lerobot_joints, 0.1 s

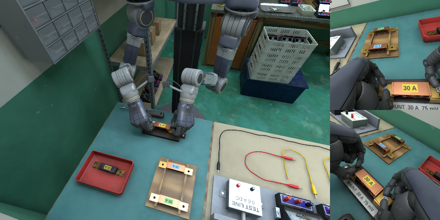R joints 40 25 -55 105 41 -79 11, 461 -60 35, -15 34 -93, 92 39 0, 0, tips 18 35 106, 19 56 108, 6 43 72, -9 40 64, -21 39 58. L joints -21 11 -9 112 -16 -85 56, 463 38 36, 14 -34 -93, -92 -39 1, 0, tips 18 -34 106, 19 -55 108, 6 -43 72, -10 -40 65, -21 -40 59. Torso joints 522. Base. Camera 847 106 633, -62 -17 -77, -25 97 0
{"right_j1.pos": 40.1, "right_j2.pos": 25.4, "right_j3.pos": -55.4, "right_j4.pos": 105.1, "right_j5.pos": 40.5, "right_j6.pos": -79.3, "right_j7.pos": 10.9, "right_grip.pos": 0, "right_thumb_x.pos": 18.0, "right_thumb_y.pos": 34.8, "right_thumb_z.pos": 105.9, "right_index_x.pos": 18.9, "right_index_y.pos": 55.9, "right_index_z.pos": 107.6, "right_middle_x.pos": 5.9, "right_middle_y.pos": 43.2, "right_middle_z.pos": 71.8, "right_ring_x.pos": -9.4, "right_ring_y.pos": 40.4, "right_ring_z.pos": 63.7, "right_little_x.pos": -21.0, "right_little_y.pos": 39.3, "right_little_z.pos": 57.5, "left_j1.pos": -20.9, "left_j2.pos": 10.7, "left_j3.pos": -8.6, "left_j4.pos": 112.4, "left_j5.pos": -15.8, "left_j6.pos": -84.7, "left_j7.pos": 56.2, "left_grip.pos": 0, "left_thumb_x.pos": 17.9, "left_thumb_y.pos": -34.5, "left_thumb_z.pos": 106.0, "left_index_x.pos": 19.0, "left_index_y.pos": -55.5, "left_index_z.pos": 107.6, "left_middle_x.pos": 6.4, "left_middle_y.pos": -43.4, "left_middle_z.pos": 72.3, "left_ring_x.pos": -9.6, "left_ring_y.pos": -40.3, "left_ring_z.pos": 64.7, "left_little_x.pos": -21.0, "left_little_y.pos": -39.6, "left_little_z.pos": 58.6, "t1.pos": 522.0, "forward.pos": 0.0, "left.pos": 0.0, "turn_left.pos": 0.0}

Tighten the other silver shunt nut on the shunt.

{"right_j1.pos": 36.6, "right_j2.pos": 16.6, "right_j3.pos": -56.6, "right_j4.pos": 112.9, "right_j5.pos": 15.4, "right_j6.pos": -79.3, "right_j7.pos": 34.9, "right_grip.pos": 0, "right_thumb_x.pos": 18.2, "right_thumb_y.pos": 39.4, "right_thumb_z.pos": 104.0, "right_index_x.pos": 19.8, "right_index_y.pos": 51.2, "right_index_z.pos": 105.7, "right_middle_x.pos": 5.9, "right_middle_y.pos": 43.1, "right_middle_z.pos": 68.9, "right_ring_x.pos": -9.9, "right_ring_y.pos": 40.4, "right_ring_z.pos": 60.8, "right_little_x.pos": -20.6, "right_little_y.pos": 39.3, "right_little_z.pos": 56.4, "left_j1.pos": -12.7, "left_j2.pos": 11.5, "left_j3.pos": -4.7, "left_j4.pos": 111.4, "left_j5.pos": 6.9, "left_j6.pos": -81.4, "left_j7.pos": 26.4, "left_grip.pos": 0, "left_thumb_x.pos": 18.5, "left_thumb_y.pos": -41.3, "left_thumb_z.pos": 102.4, "left_index_x.pos": 20.0, "left_index_y.pos": -49.3, "left_index_z.pos": 104.2, "left_middle_x.pos": 6.4, "left_middle_y.pos": -43.3, "left_middle_z.pos": 69.4, "left_ring_x.pos": -9.6, "left_ring_y.pos": -40.1, "left_ring_z.pos": 61.9, "left_little_x.pos": -20.9, "left_little_y.pos": -39.5, "left_little_z.pos": 56.2, "t1.pos": 521.8, "forward.pos": -0.1, "left.pos": 0.0, "turn_left.pos": 0.0}
